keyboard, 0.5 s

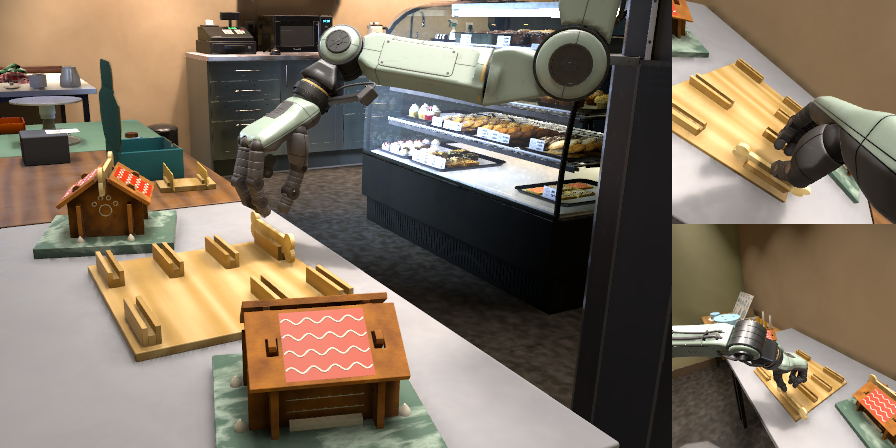R -95 276 1029, -5 100 -4, -86 -6 -50, 18, tips 19 38 149, 31 74 150, 8 75 150, -13 48 79. Camera 371, 0 29 96, 100 -1 0

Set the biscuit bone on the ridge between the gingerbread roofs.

> a3 f5 w10 e2 j1
